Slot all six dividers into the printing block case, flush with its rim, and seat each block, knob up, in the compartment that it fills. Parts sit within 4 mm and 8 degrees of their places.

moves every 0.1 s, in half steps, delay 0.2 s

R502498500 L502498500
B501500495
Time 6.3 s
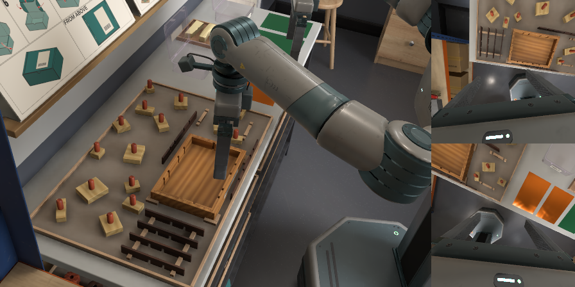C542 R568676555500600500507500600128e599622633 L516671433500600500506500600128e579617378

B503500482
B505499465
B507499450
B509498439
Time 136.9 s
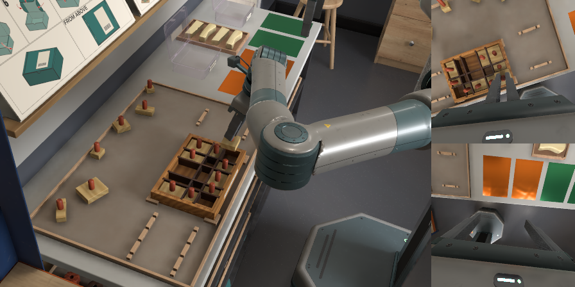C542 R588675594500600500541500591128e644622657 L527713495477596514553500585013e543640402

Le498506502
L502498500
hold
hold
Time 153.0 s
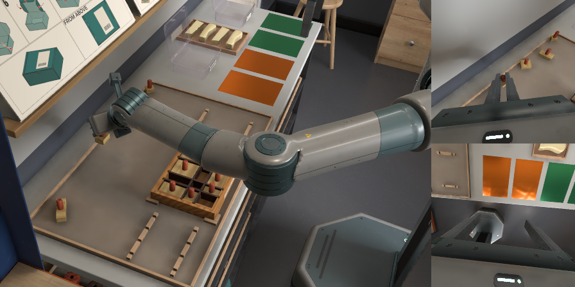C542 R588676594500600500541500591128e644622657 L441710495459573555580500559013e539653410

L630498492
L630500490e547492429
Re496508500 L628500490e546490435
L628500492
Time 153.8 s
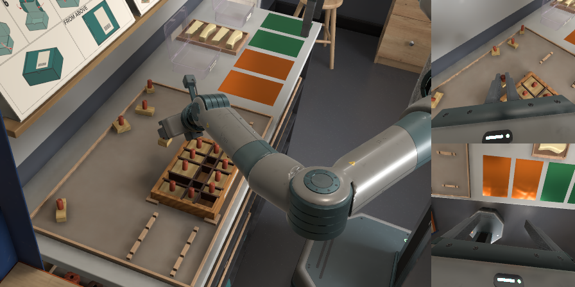C542 R588676594500600500541500591128e643622657 L484707490459573555581501559013e557648381

L612522493
L586542496
L554548497
L526542500
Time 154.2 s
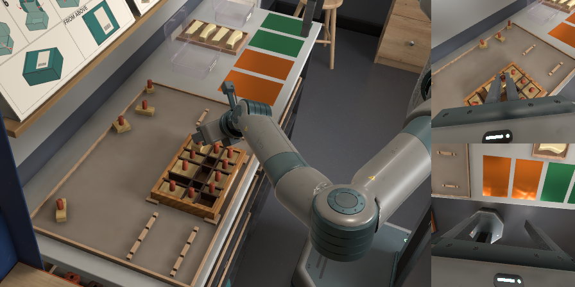C542 R588676594500600500541500591128e643622657 L506708488459573555581501559013e565649373

L510526499
L504512500
L502504500
hold
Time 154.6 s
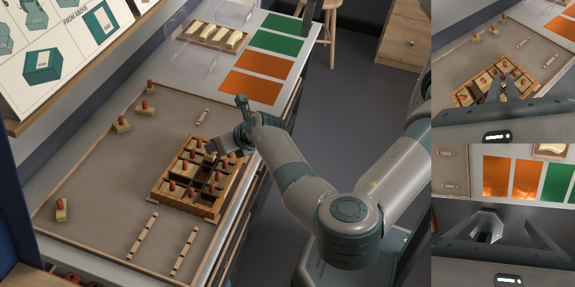C542 R588676594500600500541500591128e643622657 L513716488460573555581500559013e567651371

hold
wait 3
L500498500
L500502500500498500500
L500508502
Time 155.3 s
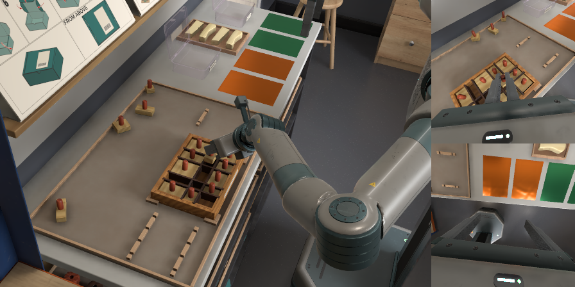C542 R588676594500600500541500591128e643622657 L513717488460573555581500559013e567652371

L502512502e493500507
L502518500
L502522500
L502526500
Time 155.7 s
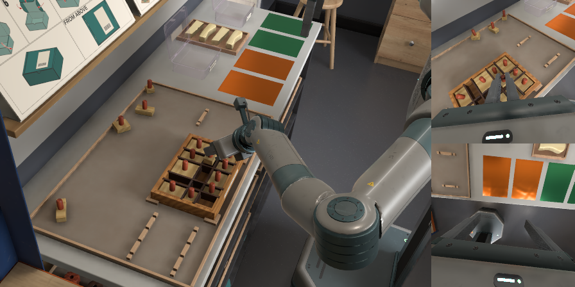C542 R588676594500600500541500591128e643622657 L513719488460573555581500559013e566652372

L502528502
L502522500
L502512500
L502504500
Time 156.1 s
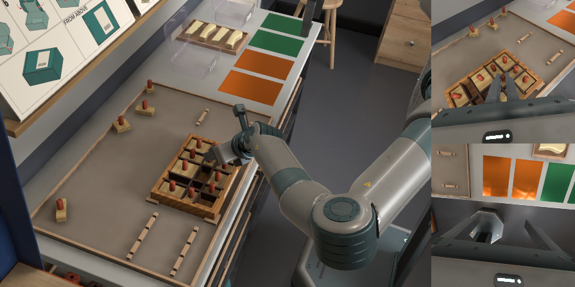C542 R588676594500600500541500591128e643622657 L513723488460573555581500559013e566653372

hold
hold
L502502500500500498510
hold
hold
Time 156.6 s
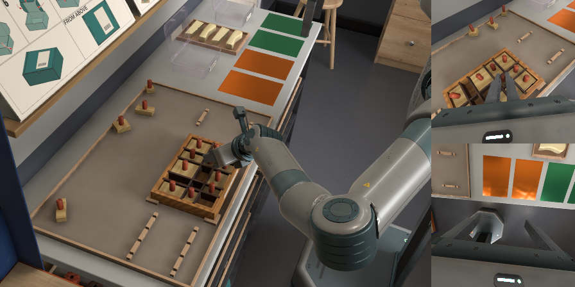C542 R588676594500600500541500591128e643622657 L513725488459573555581500559013e566654372

hold
L502494500
L502486500
L502476502
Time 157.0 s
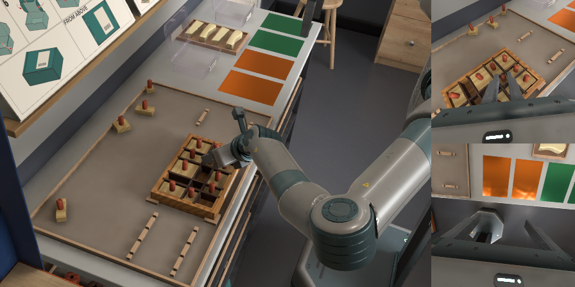C542 R588676594500600500541500591128e643622657 L513725488460573555581499559023e565654372

L495458509
L484448522498498500500
L460456548498494498500
L441474572496490498505e425500578
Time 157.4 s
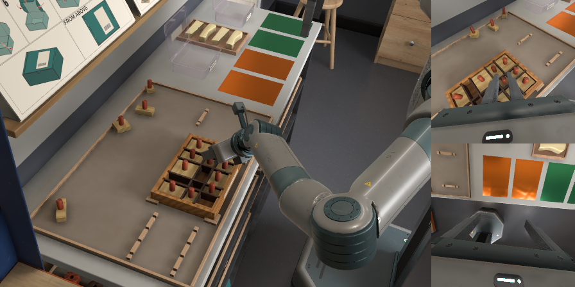C542 R588676594500600500541500591128e643622657 L512721488460573555581499559023e565653372

L426488589496488496500e411500601
L421494594496488496500
L421496594496488496500
L420496592496488498500
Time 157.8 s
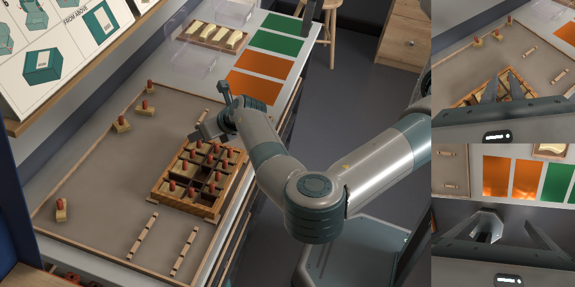C542 R588676594500600500541500591128e643622657 L503716499459575552578499563028e555652384

L420496592494488499500
L420496592496488496500e441494622
L420496592496488496500
L420496592496488496500
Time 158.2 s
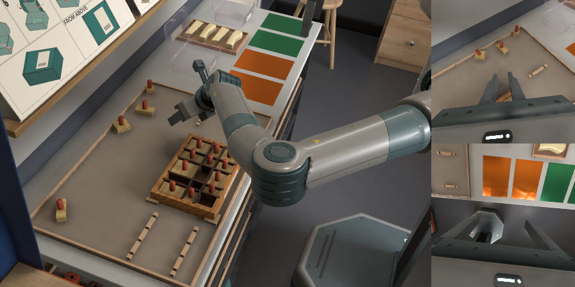C542 R588676594500600500541500591128e643622657 L486716518457578545572500569028e542653404

L420496592496488498500
L422498588496488498500
L429504579496488498500
L442512566498490498500
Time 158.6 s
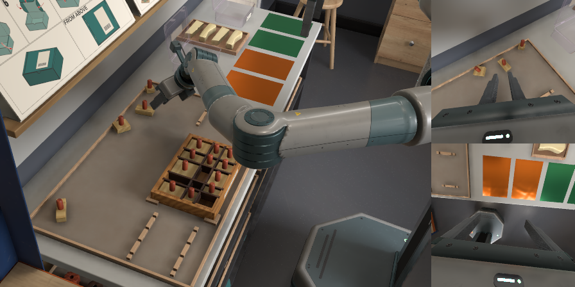C542 R588676594500600500541500591128e643622657 L473716533456580541568499574028e534652427

L462520542e492508579
L480520520500496500500e496510547
L492514505
hold
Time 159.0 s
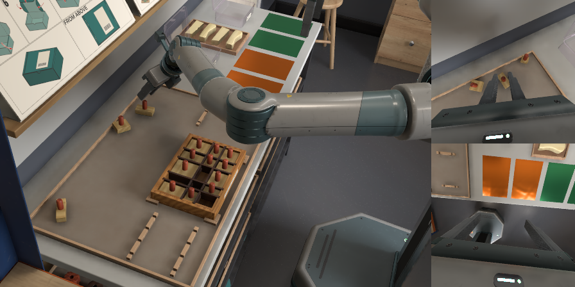C542 R588676594500600500541500591128e643622657 L462719546456582536563500578028e531653446

hold
hold
hold
hold
L502498498
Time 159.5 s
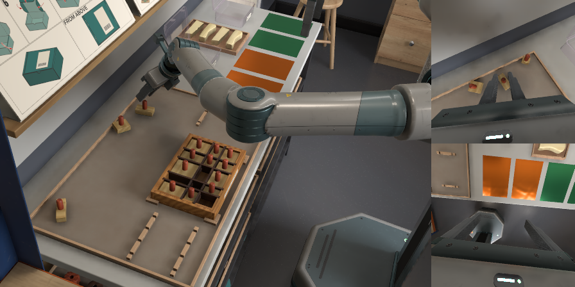C542 R588676594500600500541500591128e643622657 L461720547455582536563500578028e531654447

L502498496
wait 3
L502510498
L502522498
L502530498
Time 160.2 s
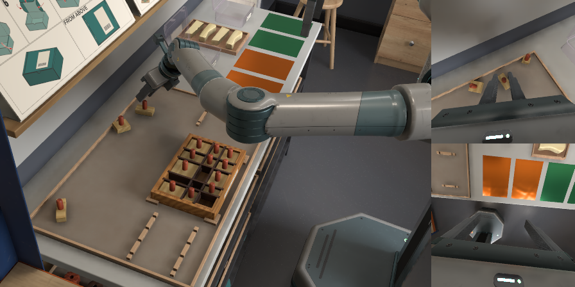C542 R588676594500600500541500591128e643622657 L461720547455582536563500578028e531654447

L500530498
L500522498
L502514498
hold
